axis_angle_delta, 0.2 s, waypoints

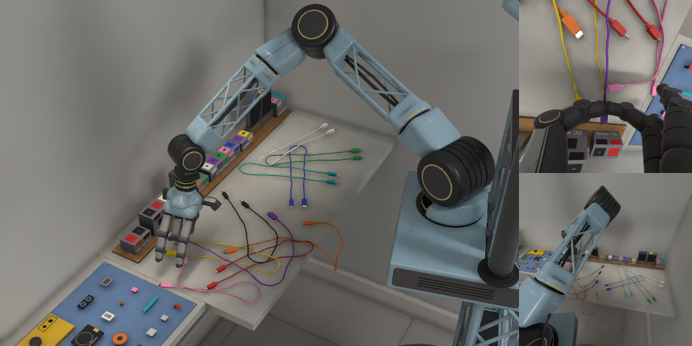R 757 35 880, 6 15 -99, 5 99 15, 0, tips 0 -11 158, 30 95 176, 0 7 162, -30 95 176. Base. Camera 116 1435 2290, 22 -76 -61, -96 -27 -2

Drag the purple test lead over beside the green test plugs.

position: 0.0 0.0 0.0; gripper: 0.0; thumb: 0.0 1.2 -0.7; index: 0.0 0.0 0.0; middle: 0.0 -2.1 -1.4; ring: 0.0 0.0 0.0
base: 0.0 0.0 0.0
